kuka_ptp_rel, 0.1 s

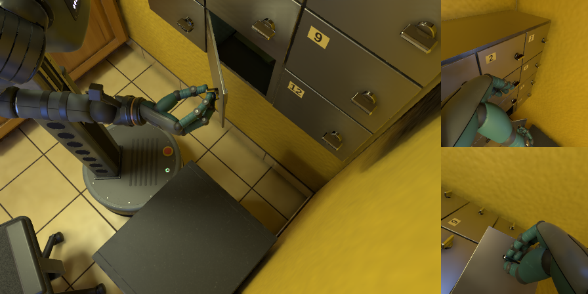R joints -47 -7 -1 131 13 15 79, 347 -168 534, 86 47 21, 49 -87 -3, 8, tips 17 34 125, 21 56 126, 5 58 125, -13 50 121, -27 53 109. L joints 161 7 -65 66 110 -104 108, 229 -97 1008, 14 -62 -77, -97 -23 0, 96, tips 15 12 123, 21 -106 124, 4 -107 125, -13 -107 122, -28 -104 102. Torso joints 834. Camera 353 -515 1139, 3 36 -93, 100 -4 2

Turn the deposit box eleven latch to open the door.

R: PTP_REL {A1 0.04, A2 0.02, A3 0.05, A4 -0.02, A5 0.02, A6 -0.03, A7 0.04}
R: GRIP(13.4)
R: SET_thumb({thumb_x 0.0, thumb_y -1.9, thumb_z 0.3})
R: SET_index({index_x 0.0, index_y 3.4, index_z -0.3})
R: SET_middle({middle_x 0.0, middle_y 2.5, middle_z 0.0})
R: SET_ring({ring_x -0.2, ring_y 1.2, ring_z -0.4})
R: SET_little({little_x 0.0, little_y 2.4, little_z 0.0})
L: PTP_REL {A1 -0.01, A2 -0.06, A3 -0.02, A4 -0.06, A5 -0.02, A6 0.02, A7 -0.03}
